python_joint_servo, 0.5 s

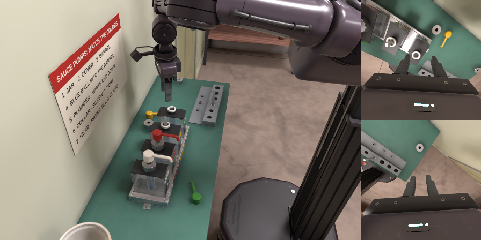R joints 121 58 -123 98 -81 15 -94, 485 -343 991, 0 1 -100, 65 -76 -1, 25. L joints 103 17 -112 91 -71 12 10, 490 50 919, 0 0 -100, 45 -89 0, 51. Torso joints 727. Base. Camera 277 792 1434, 17 -76 -63, -98 -22 0
right.servo_j([2.120, 1.018, -2.149, 1.715, -1.422, 0.262, -1.644])
right.gripper.move(0.025)
left.servo_j([1.805, 0.294, -1.963, 1.589, -1.243, 0.213, 0.182])
left.gripper.move(0.051)
torso.move(0.727)
base.move(0.000, 0.000, 0.000)

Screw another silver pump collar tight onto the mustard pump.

right.servo_j([2.118, 1.019, -2.150, 1.716, -1.420, 0.261, -1.643])
left.servo_j([1.769, 0.223, -1.966, 1.435, -1.249, 0.229, 0.827])
torso.move(0.728)
